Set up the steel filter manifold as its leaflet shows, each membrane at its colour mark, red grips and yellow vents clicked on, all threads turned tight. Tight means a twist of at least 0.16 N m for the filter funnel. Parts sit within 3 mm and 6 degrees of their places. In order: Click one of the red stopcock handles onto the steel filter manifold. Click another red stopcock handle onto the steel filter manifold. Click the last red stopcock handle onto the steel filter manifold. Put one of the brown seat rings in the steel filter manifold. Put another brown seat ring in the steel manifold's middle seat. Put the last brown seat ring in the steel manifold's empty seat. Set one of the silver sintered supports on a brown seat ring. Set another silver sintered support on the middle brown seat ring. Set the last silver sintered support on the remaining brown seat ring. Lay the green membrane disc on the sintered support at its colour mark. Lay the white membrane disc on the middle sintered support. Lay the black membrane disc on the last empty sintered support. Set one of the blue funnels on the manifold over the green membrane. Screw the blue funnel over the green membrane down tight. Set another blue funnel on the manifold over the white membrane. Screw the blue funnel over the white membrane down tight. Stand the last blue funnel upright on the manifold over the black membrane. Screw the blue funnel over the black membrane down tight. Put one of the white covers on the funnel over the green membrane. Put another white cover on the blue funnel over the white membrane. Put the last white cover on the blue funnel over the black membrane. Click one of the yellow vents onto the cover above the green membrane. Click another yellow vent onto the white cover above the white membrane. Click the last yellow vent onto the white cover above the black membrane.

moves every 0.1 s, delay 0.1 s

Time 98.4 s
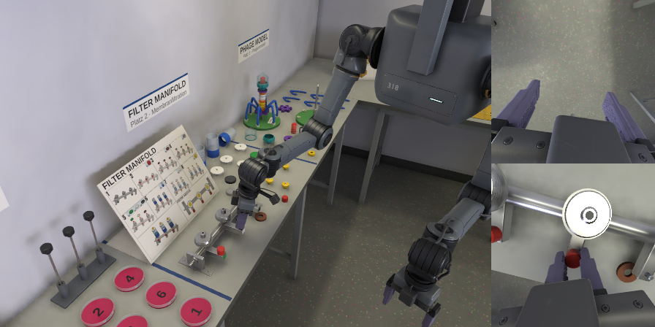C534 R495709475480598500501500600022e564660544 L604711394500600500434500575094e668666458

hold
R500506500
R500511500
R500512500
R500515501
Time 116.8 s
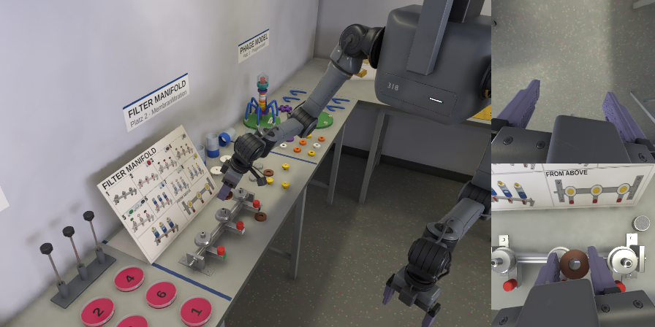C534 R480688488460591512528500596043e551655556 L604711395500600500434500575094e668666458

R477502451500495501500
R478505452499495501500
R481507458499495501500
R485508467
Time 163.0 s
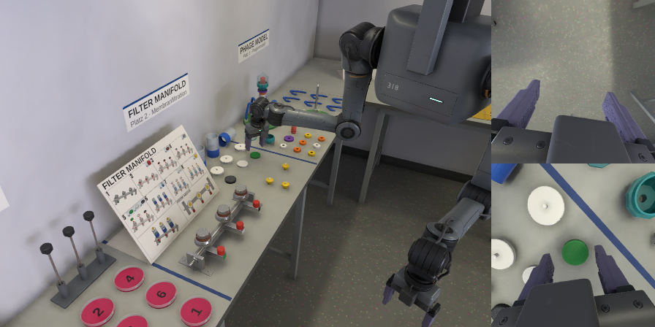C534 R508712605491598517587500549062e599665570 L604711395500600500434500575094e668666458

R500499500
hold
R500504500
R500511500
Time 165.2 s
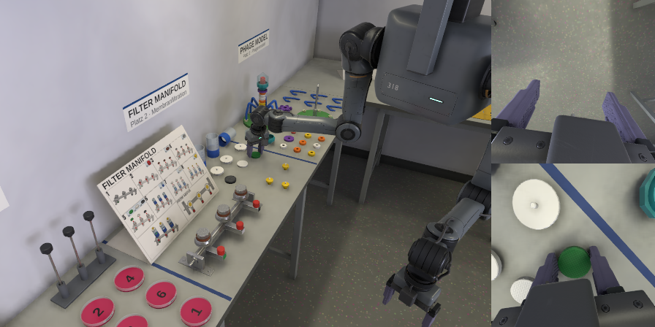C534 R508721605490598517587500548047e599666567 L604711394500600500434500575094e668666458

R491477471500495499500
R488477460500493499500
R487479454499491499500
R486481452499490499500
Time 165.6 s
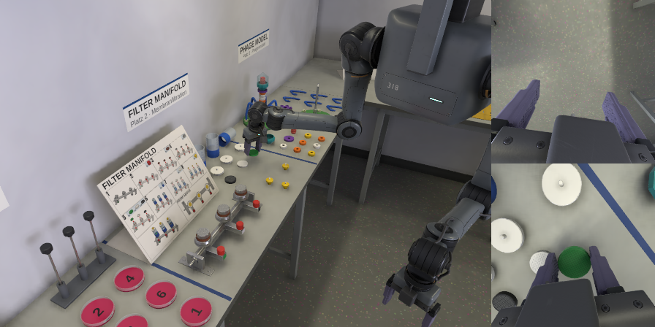C534 R505712594490598517584499555047e599665572 L604711395500600500434500575094e668666458

R485482452499490499500
R485483451499489500500e484501497
R485484451498488500500e482502492
R486485451498488499500e479501493
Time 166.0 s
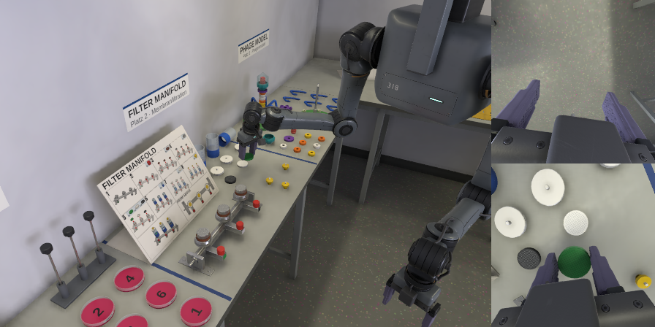C534 R499704572488598515574499567047e594665574 L604711395500600500434500575094e668666458

R485486451499488499500e477500491
R484487451499487500500
R485487450499486500500
R485488450499487500500
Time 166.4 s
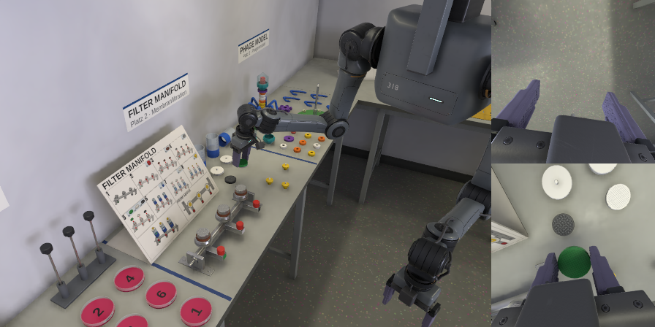C534 R493698550487599511560499580047e584665570 L604711395500600500434500575094e668666458

R485489450499487500500
R485490450500486500500
R485490450500486500500
R484491450499487500500
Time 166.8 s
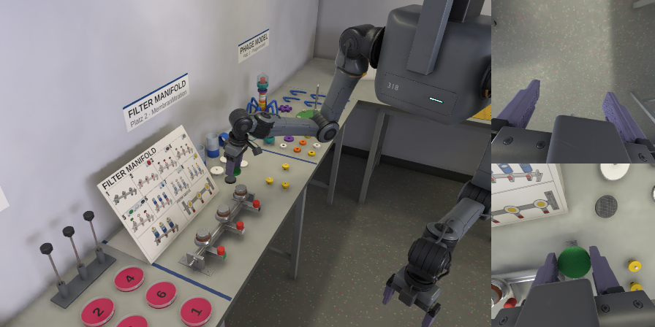C534 R486693528485599507542500591047e572664563 L604711395500600500434500575094e668666458

R485492449499487501500
R485493449499487501500
R485494450500487501500
R485495449500488501500
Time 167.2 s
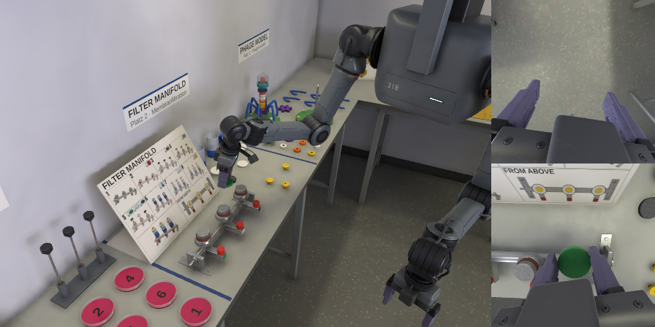C534 R480689505483599504522500597047e562660551 L604711394500600500434500575094e668666458

R485497449499488501500
R485498449499489501500
R485500449500489501500
R484503450500490501500
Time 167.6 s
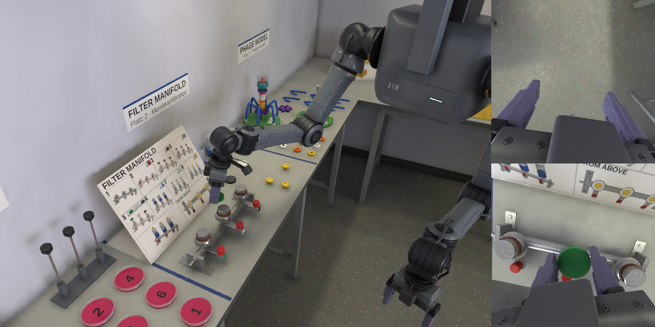C534 R473688482482598500504500600047e552653537 L604711394500600500434500575094e668666458

R485505451500491501500
R488506457499493501500
R490507466499494501500
R493507477
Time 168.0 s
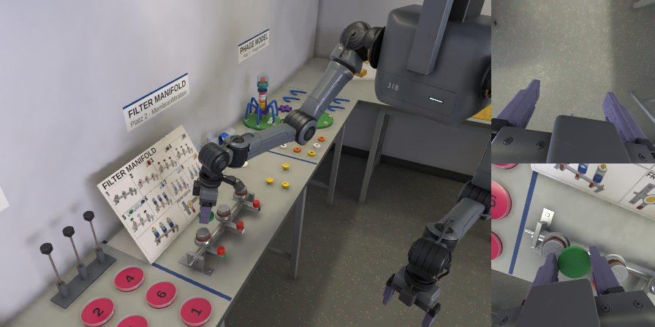C534 R467689461481598498491500600047e544642524 L604711394500600500434500575094e668666458

R496505487500498501500
R499502494
hold
R500500500
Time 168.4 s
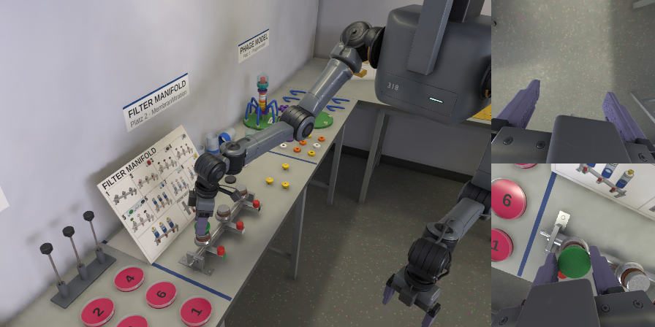C534 R465692454480598498486500599047e541636519 L604711394500600500434500575094e668666458

hold
R500501500
R500505500
R500508500
R500510501500500499500
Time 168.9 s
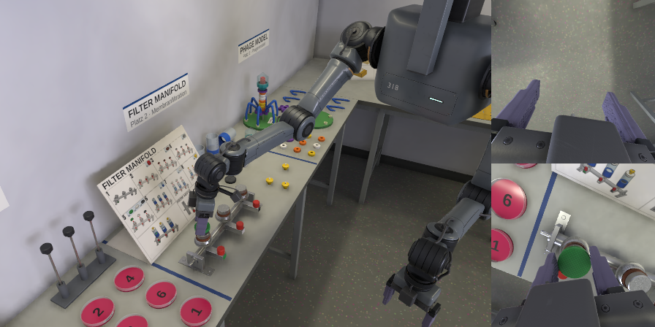C534 R465692454480598497486500599047e541636518 L604711394500600500434500575094e668666458

R500511501
R500509500
R500505500
R500503500
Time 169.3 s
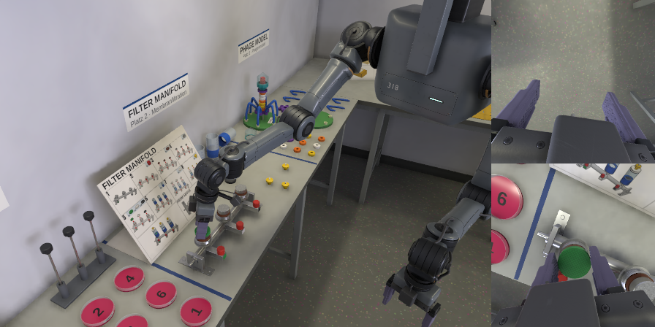C534 R465697454481598497486500599047e541636518 L604711394500600500434500575094e668666458

hold
hold
R500500500500500500515
hold
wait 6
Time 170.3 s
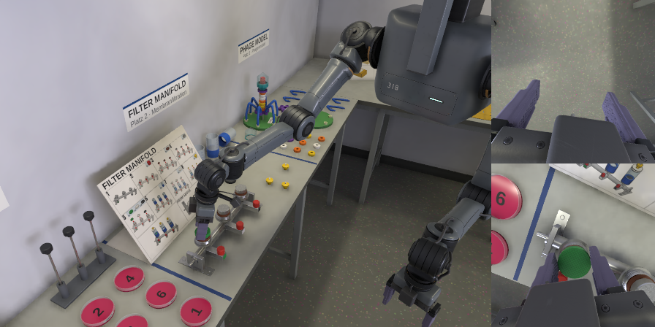C534 R465697454481598497486500599047e541636518 L604711394500600500434500575094e668666458

hold
hold
hold
R500495501
R501489504
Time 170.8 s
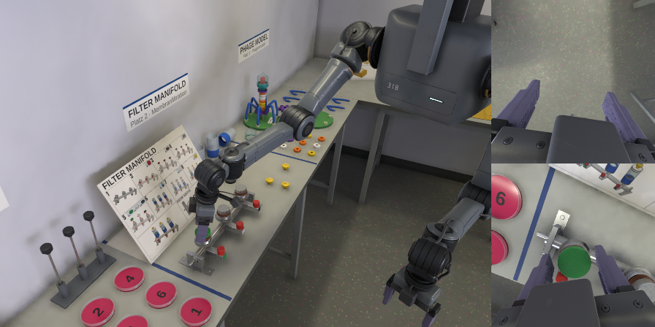C534 R465697454481598497486500599062e541636518 L604711394500600500434500575094e668666458

R504484519500503500500
R508481535500505500500
R511487546500506500500
R511494550500507499500
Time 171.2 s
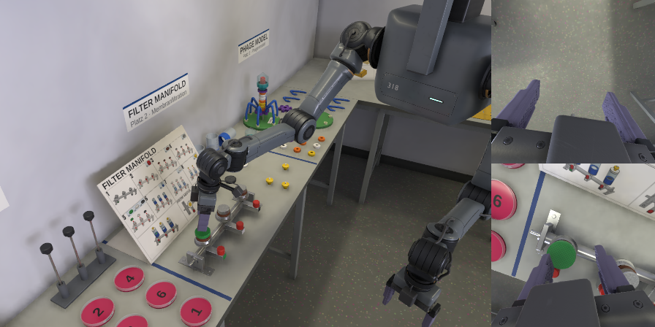C534 R467691462480598498490500600062e544643524 L604711394500600500434500575094e668666458

R512500551500507499500
R511503552500508499500
R512506552501509499500
R512508552501509500500
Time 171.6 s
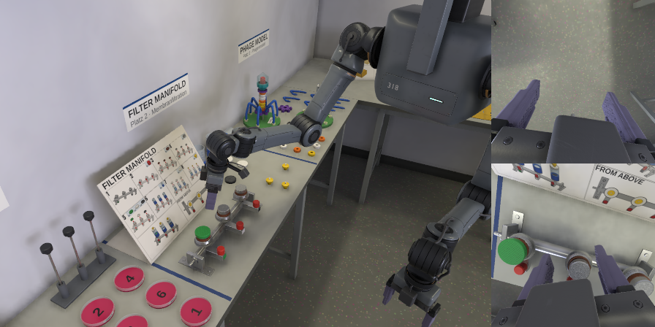C534 R472690484481598499501501600062e553654539 L604711394500600500434500575094e668666458

R512510551500509500500
R511511551500509499500
R511511550501510499500
R511511550501510500500
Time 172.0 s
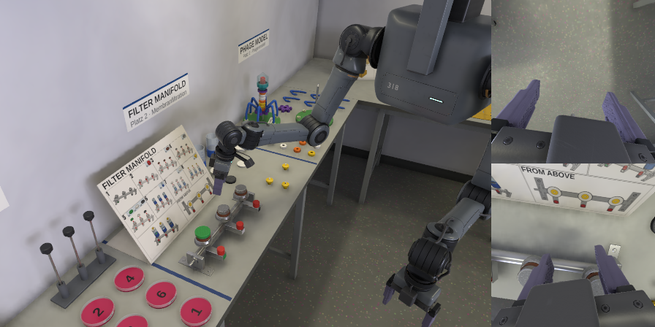C534 R477694507482598502515501599062e562660551 L604711395500600500434500575094e668666458

R511512550500510500500
R512513550500510500500
R512513550501509500500
R511513550501509500500
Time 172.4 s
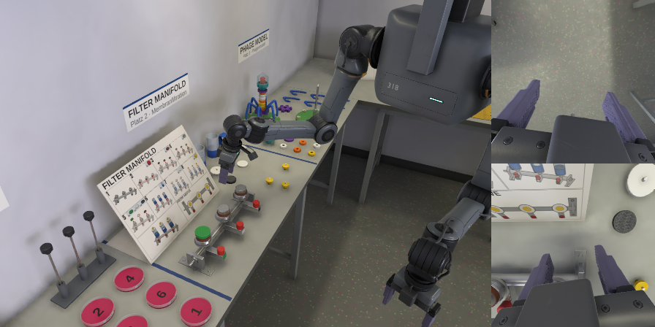C534 R481699530482598505530501595062e573664561 L604711395500600500434500575094e668666458

R511513549500509500500
R511513549500509500500
R511513550501509500500
R511513550501508501500
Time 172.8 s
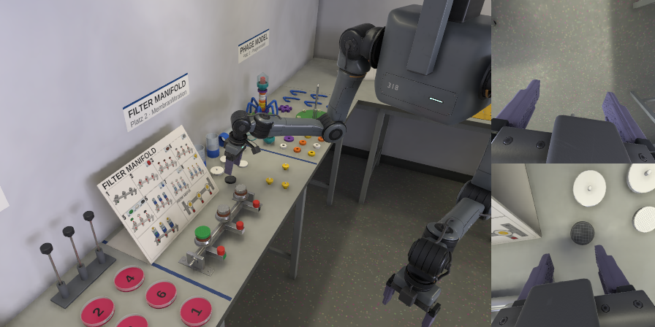C534 R486705552483598507543500590062e583665566 L604711394500600500434500575094e668666458

R512512550501508501500
R512511548501507500500
R509509542500505500500
R507507534500504501500
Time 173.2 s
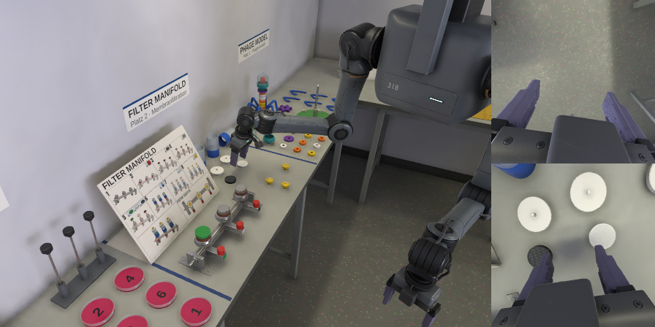C534 R491710574484598510554500584062e590666567 L604711395500600500434500575094e668666458

R505504523501503500500
R503502514501502500500
R501501507
hold
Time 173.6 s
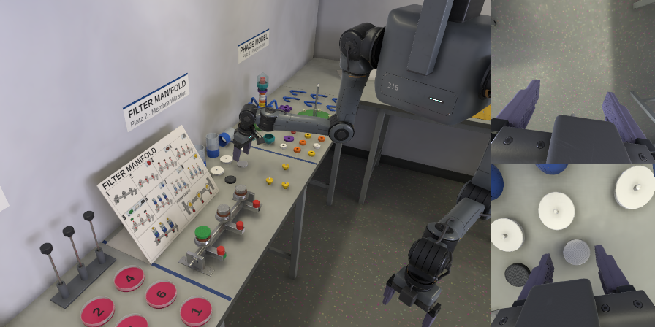C534 R493712586484598511557500582062e591666566 L604711395500600500434500575094e668666458

hold
hold
R500507500
R500514500
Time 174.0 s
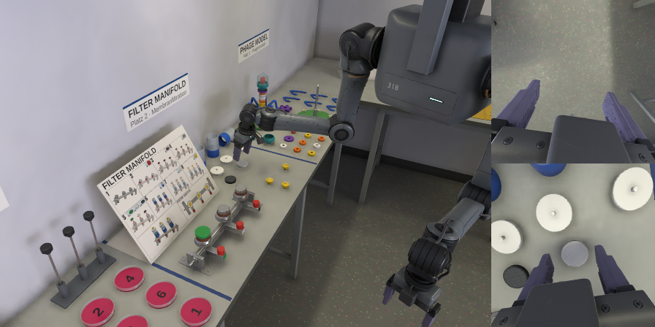C534 R493713586483598512558500582062e591666566 L604711395500600500434500575094e668666458

R500519500
R500519500
R500514500
R500509500
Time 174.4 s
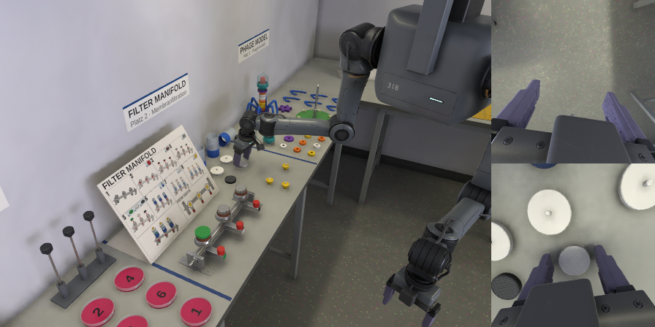C534 R493721586484598512558500582062e592666566 L604711394500600500434500575094e668666458

hold
hold
R500500500500500500476
hold
hold
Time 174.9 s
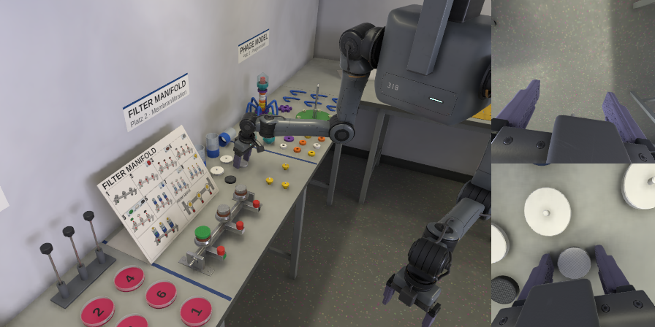C534 R493722586484598512558500582062e592666565 L604711394500600500434500575094e668666458

hold
hold
hold
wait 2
R500495500
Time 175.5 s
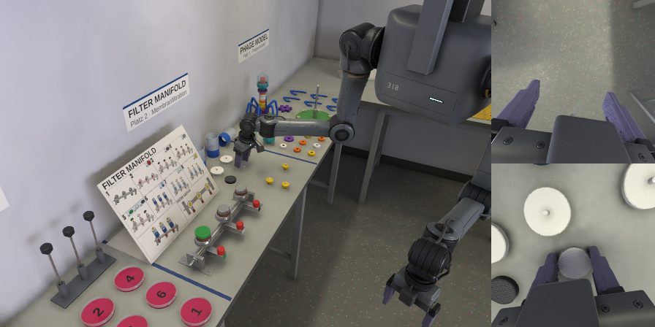C534 R493722586484598512558500582047e592666565 L604711394500600500434500575094e668666458

R500488498
R498478488500498500500
R496470476500497500500
R494469466500496499500
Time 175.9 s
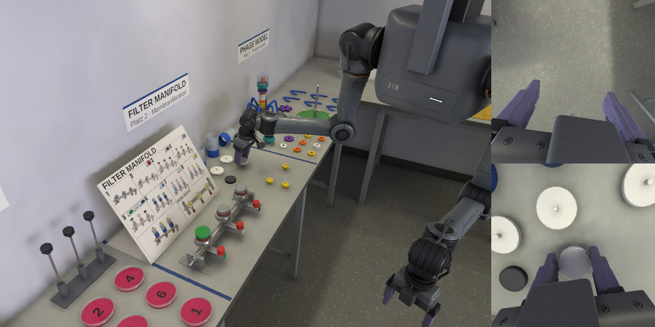C534 R493715583483598511556500583047e592666566 L604711395500600500434500575094e668666458

R494473459500495499500
R493477455499494500500e490500499
R493479453499494500500e488500495
R493481451499494499500
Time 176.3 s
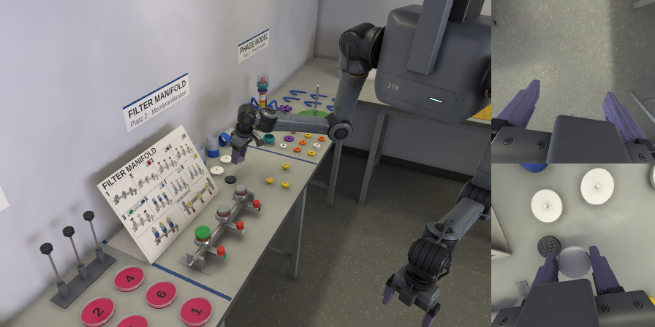C534 R490703564483598510549500587047e589666568 L604711395500600500434500575094e668666458

R492483451500493500500
R492486451500493500500
R493488451499493500500
R493489450499493500500
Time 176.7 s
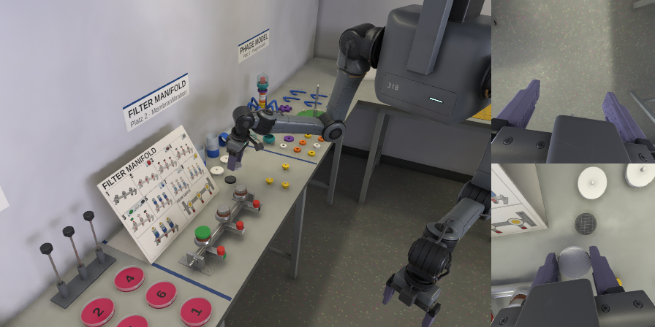C534 R488697545482598509542499591047e581665567 L604711395500600500434500575094e668666458

R492489450500493500500
R492491450500493500500
R492493449499493500500
R493494449499493500500
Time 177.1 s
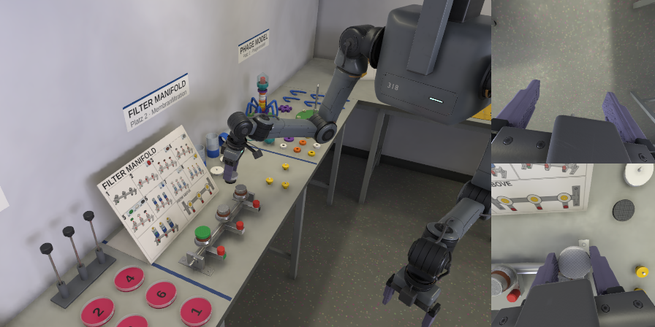C534 R484692520481598506530500595047e571664561 L604711395500600500434500575094e668666458

R493495449500493500500
R492498450500494500500
R492500451499495500500
R493501456499496500500
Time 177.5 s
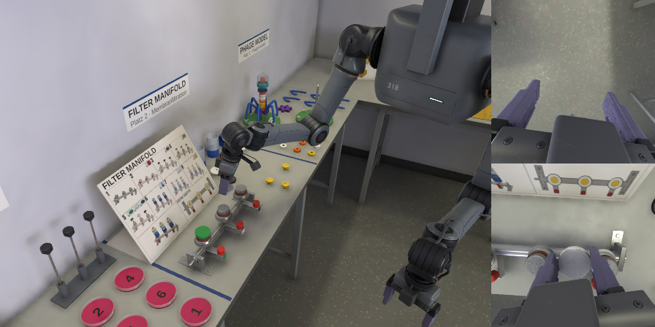C534 R481690497481598505521499598047e561660551 L604711394500600500434500575094e668666458

R495503465500496500500
R497503476
R498502486
R499501494
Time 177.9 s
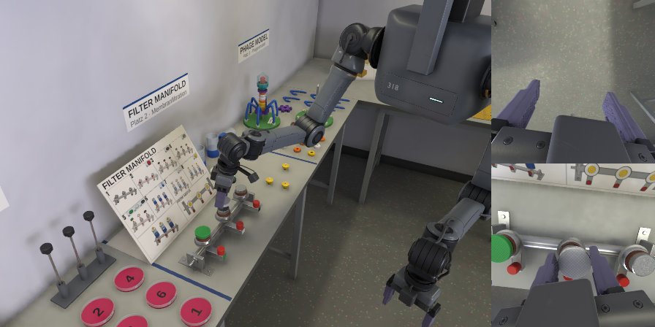C534 R479691483481598504517499599047e556656542 L604711394500600500434500575094e668666458

hold
hold
hold
R501505501
R501509501
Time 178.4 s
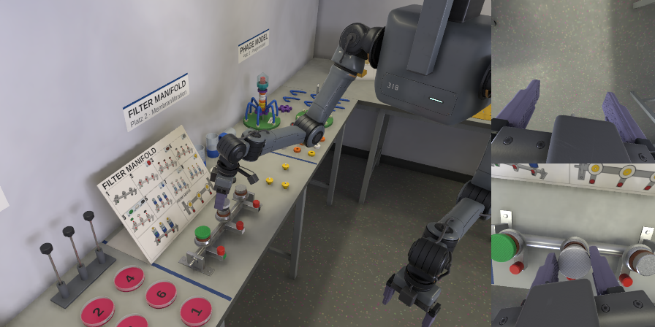C534 R479692482481598503517500599047e555655541 L604711394500600500434500575094e668666458

R500512500
R500511500
R500508500
R500505500
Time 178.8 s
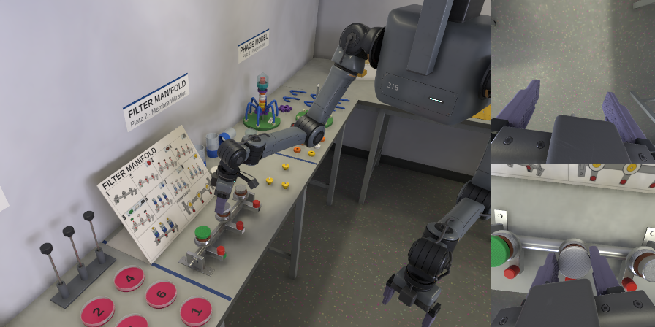C534 R479696483481598504517500599047e556656541 L604711394500600500434500575094e668666458

R500503500
hold
hold
R500500500500499501515
hold
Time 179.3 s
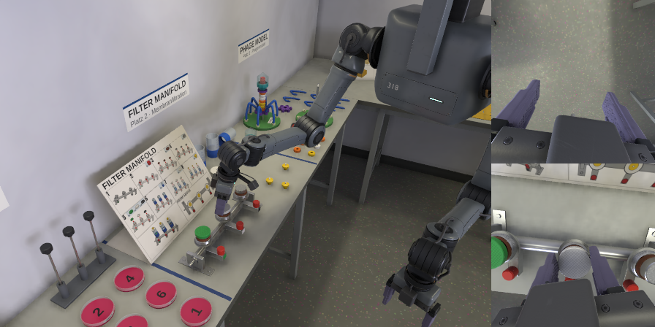C534 R479697483481598504517500599047e556656541 L604711394500600500434500575094e668666458

R500500500500500500500
hold
R500500500
hold
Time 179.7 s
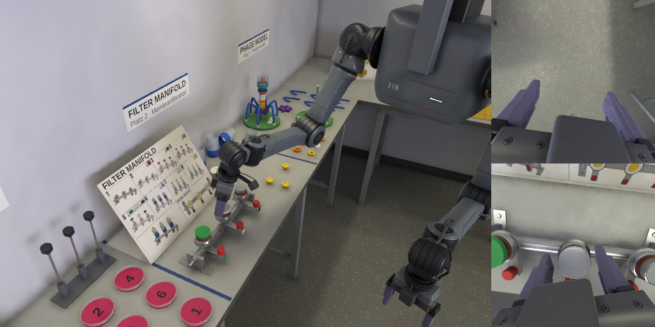C534 R479697483480598503516500599062e556656542 L604711395500600500434500575094e668666458

R500497501
R500492501
R500485510
R501479525
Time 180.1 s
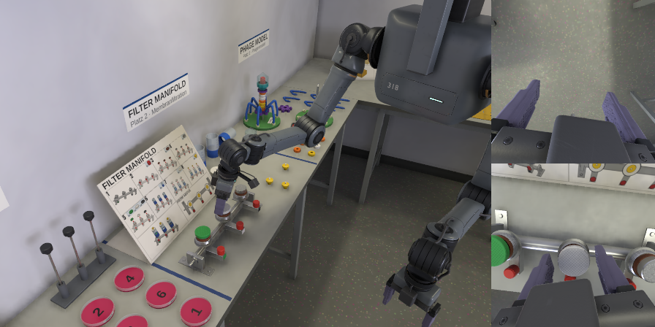C534 R479695483480598503516500599062e556656542 L604711394500600500434500575094e668666458

R502483539
R502495548
R502507552
R502514551
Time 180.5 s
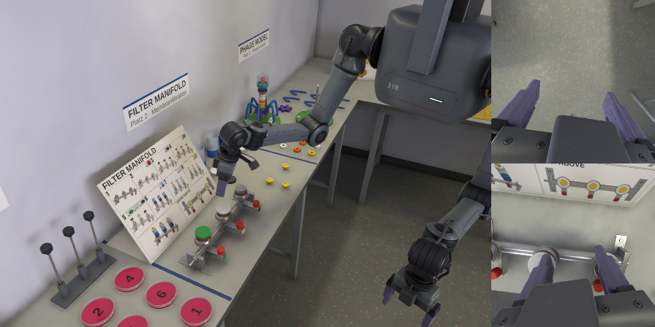C534 R480690501480598503516500599062e561660549 L604711395500600500434500575094e668666458

R502518550
R502520549
R502521548
R502522548
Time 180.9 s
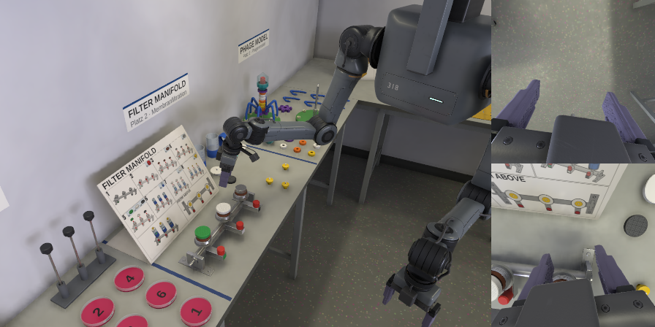C534 R480698524480598503516500599062e571663558 L604711395500600500434500575094e668666458

R502522548
R502522547
R502519544
R502515538
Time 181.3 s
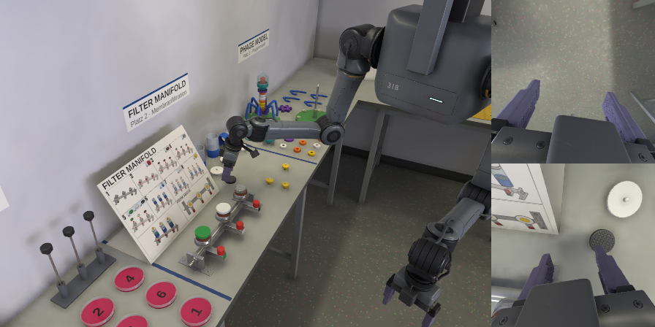C534 R481707542480598503516500599062e579665561 L604711395500600500434500575094e668666458

R501511529
R500507519
R500503510
hold
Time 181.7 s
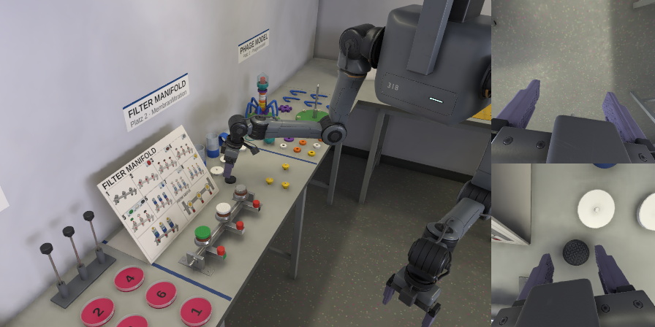C534 R481712556480598503516500599062e582666561 L604711395500600500434500575094e668666458

hold
hold
R500507500
R500515500
R500519499
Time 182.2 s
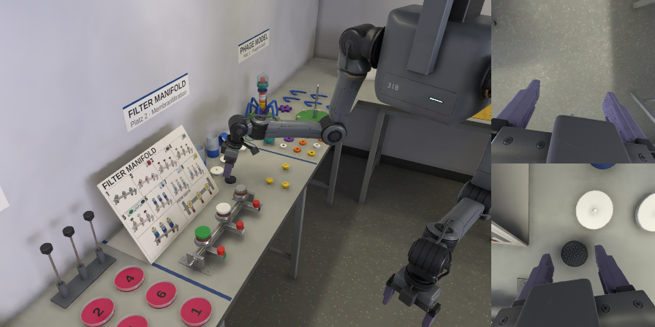C534 R481713557480598503516500599062e582666562 L604711394500600500434500575094e668666458

R500519499
R500515500
R500509500
R500504500
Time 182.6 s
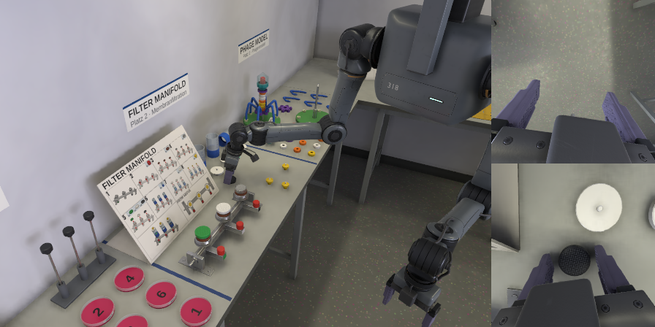C534 R481721556480598503516500599062e582666563 L604711394500600500434500575094e668666458

hold
hold
R500500500500500500476
hold
hold
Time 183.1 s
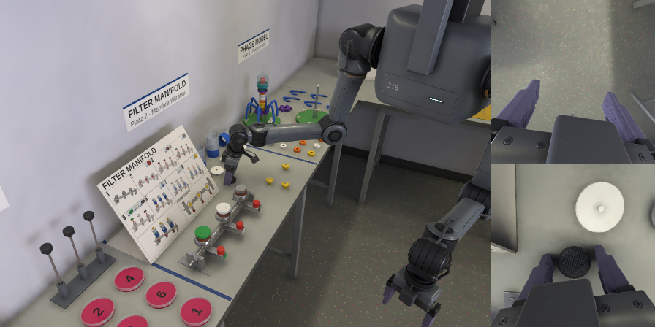C534 R481722556480598503516500599062e582666563 L604711394500600500434500575094e668666458

hold
hold
hold
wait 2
R500495500
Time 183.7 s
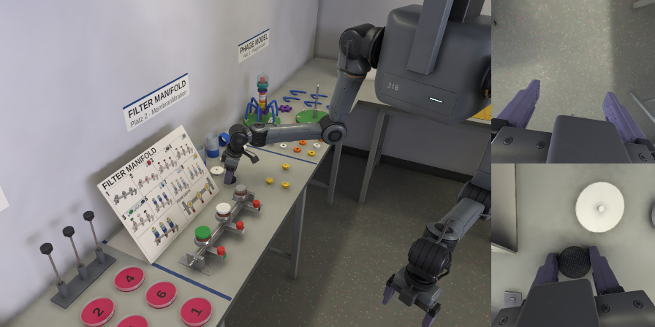C534 R481722556480598503516500599047e582666563 L604711394500600500434500575094e668666458

R500489499
R502479492
R504470484
R506467476
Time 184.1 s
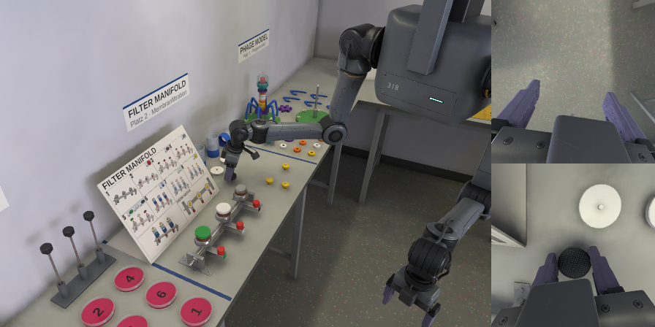C534 R482715554480598503516500599047e582666562 L604711395500600500434500575094e668666458

R507467470
R508470466
R509473464
R509475463e494500494
